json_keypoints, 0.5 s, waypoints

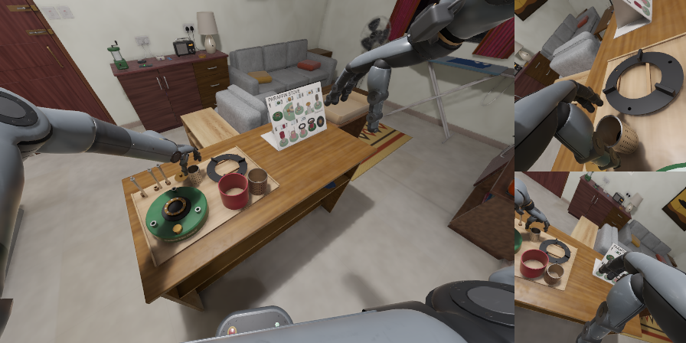R 439 -244 486, 0 0 -100, 97 25 0, 96, tips 17 -13 122, 29 106 123, 6 107 125, -18 107 121. L 710 216 116, 0 1 -100, -92 40 0, 81, tips 17 2 124, 28 -95 125, 6 -95 124, -13 -40 66. Camera 129 -10 660, 68 -8 -73, -12 -99 0
{"right": {"points": [438.4, -244.5, 605.7, 382.7, -258.7, 485.4, 495.1, -229.9, 485.9], "thumb": [16.8, -12.7, 121.9], "index": [29.1, 106.0, 123.5], "middle": [5.6, 107.0, 124.6], "ring": [-18.0, 106.8, 121.1]}, "left": {"points": [710.5, 215.3, 236.1, 664.1, 236.0, 116.3, 756.2, 195.8, 115.9], "thumb": [16.5, 1.8, 123.6], "index": [28.0, -95.2, 124.9], "middle": [5.6, -95.1, 124.4], "ring": [-13.1, -40.3, 66.5]}}

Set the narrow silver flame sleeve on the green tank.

{"right": {"points": [439.2, -244.4, 605.6, 382.8, -258.1, 485.6, 495.4, -230.2, 485.6]}, "left": {"points": [710.0, 214.8, 206.4, 671.2, 232.2, 86.6, 748.0, 198.7, 86.2], "thumb": [16.6, -6.1, 123.7], "index": [27.6, -87.3, 124.9], "middle": [5.6, -85.1, 124.4], "ring": [-13.2, -40.2, 66.6]}}
